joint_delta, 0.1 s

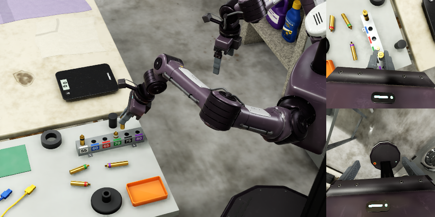R joints 148 4 -102 90 -84 57 173, 373 46 273, 0 0 -100, 0 -100 0, 110. L joints -42 135 41 99 -64 3 161, 594 341 121, 44 20 -88, 42 -91 0, 15. Torso joints 571. Camera -92 1462 1450, 31 -65 -70, -87 -48 6

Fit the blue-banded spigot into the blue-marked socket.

R500499499499500500499500 L480510485411524528435485
